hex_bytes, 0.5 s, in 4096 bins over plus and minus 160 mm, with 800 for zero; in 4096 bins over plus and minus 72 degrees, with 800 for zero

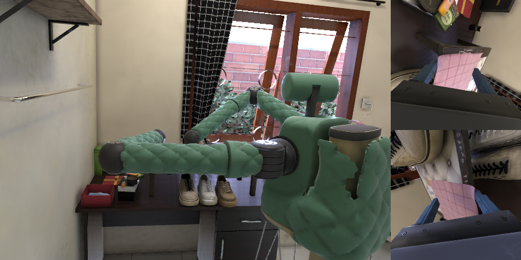R -21 468 1588, -11 70 70, 11 71 -69, 84. L -206 469 1559, -11 70 70, -11 -71 70, 84. Base. Camera 1457, 1 19 98, 100 -6 0

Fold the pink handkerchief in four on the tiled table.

7F98507EC7FC8027FADE68057AA7E38017FD7FDF2C800800800
